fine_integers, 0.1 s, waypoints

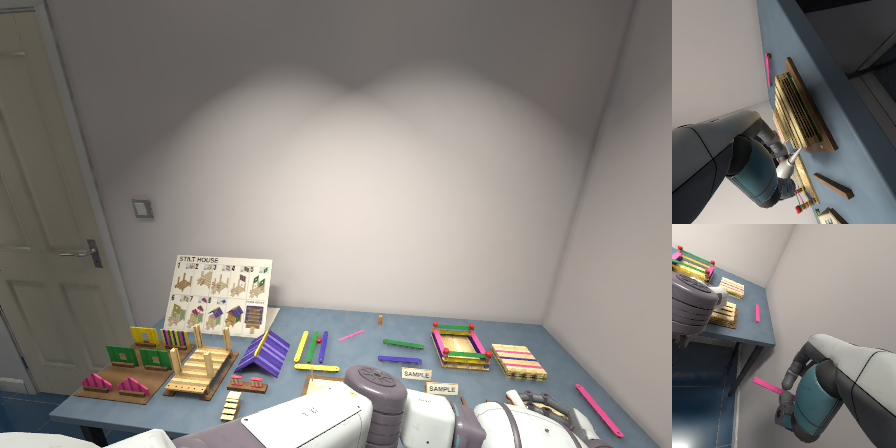R 664 -360 171, 0 0 -100, 100 9 0, 0, tips 24 45 133, 27 70 136, 9 54 86. L 850 33 69, 25 91 -34, -95 29 8, 21, tips 21 -35 153, 30 -76 155, 6 -77 154. Base. Camera 172 63 712, 71 64 -30, 67 -74 0
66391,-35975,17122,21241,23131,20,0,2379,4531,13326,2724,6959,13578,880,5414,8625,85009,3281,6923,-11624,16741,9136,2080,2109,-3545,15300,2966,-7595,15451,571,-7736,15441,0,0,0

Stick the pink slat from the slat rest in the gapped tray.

66409,-35950,17148,21161,23198,-38,0,2414,4783,13223,2758,6742,13482,876,5414,8613,85941,3089,11221,-11642,16732,9089,573,2068,-4053,15199,2959,-7298,15369,591,-7546,15374,-20,45,-3
